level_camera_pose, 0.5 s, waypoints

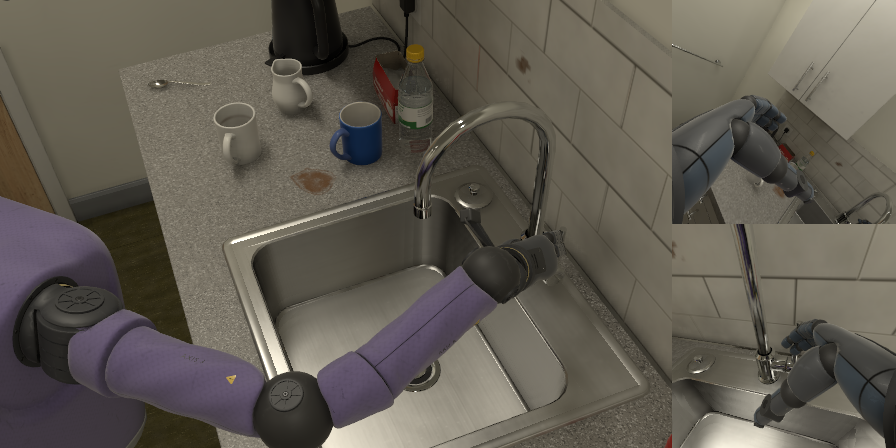R 200 855 773, -15 76 63, 97 0 23, 83, tips 17 -11 104, 26 90 107, 7 90 107. L -529 521 981, 97 21 -11, -12 6 -99, 83, tips 17 11 104, 26 -92 107, 7 -92 107. Camera 1147, -5 71 70, 100 8 0
R550714443485576563597500523083t500500500i500500500m500500500 L368630495597521489488506401083t500500500i500500500m500500500

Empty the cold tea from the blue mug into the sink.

R530717440485584553590489543083i500503500m500502500
